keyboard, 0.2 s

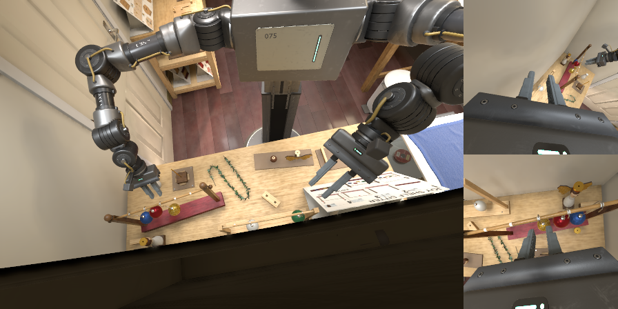R -413 802 179, 15 87 -48, -95 0 -30, 22. L 129 494 115, -63 58 -52, -64 0 77, 26. Base. Camera 1104, -13 92 38, 99 14 0

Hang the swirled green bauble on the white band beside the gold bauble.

R> d12 r22 w7 i1 q1
